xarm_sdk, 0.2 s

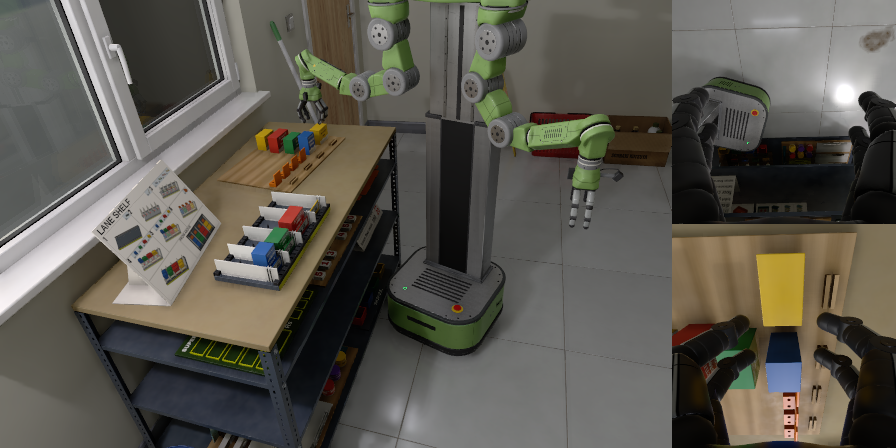R 57 -620 128, 1 -1 -100, -20 98 -1, 58, tips 18 -37 146, 18 37 146, -18 37 146, -18 -37 146. L 207 527 90, 1 0 -100, 97 26 1, 126, tips 18 74 147, 18 -74 147, -18 -74 147, -18 74 147. Base. Camera 1581 773 957, -62 -55 -56, -60 79 -10
right.set_servo_cartesian([57.2, -620.2, 127.9, -179.7, 0.2, -168.4])
right.set_gripper_position(393)
right.move_thumb(18.0, -37.4, 146.3)
right.move_index(18.4, 37.0, 146.4)
right.move_middle(-18.4, 37.1, 146.4)
right.move_ring(-18.4, -36.9, 146.2)
left.set_servo_cartesian([207.1, 526.8, 90.4, 179.6, 0.1, 105.2])
left.set_gripper_position(850)
left.move_thumb(18.4, 74.0, 146.6)
left.move_index(18.4, -74.1, 146.5)
left.move_middle(-18.4, -74.1, 146.5)
left.move_ring(-18.4, 74.1, 146.5)
base.move(0.0, 0.0, 0.0)

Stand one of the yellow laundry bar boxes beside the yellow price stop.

right.set_servo_cartesian([57.5, -621.0, 127.4, -179.7, 0.2, -168.4])
right.set_gripper_position(394)
right.move_thumb(18.0, -37.6, 146.3)
right.move_index(18.4, 37.3, 146.4)
right.move_middle(-18.4, 37.4, 146.4)
right.move_ring(-18.4, -37.2, 146.3)
left.set_servo_cartesian([207.7, 526.2, 90.7, 179.6, 0.0, 105.1])
base.move(-31.6, -7.9, 0.1)
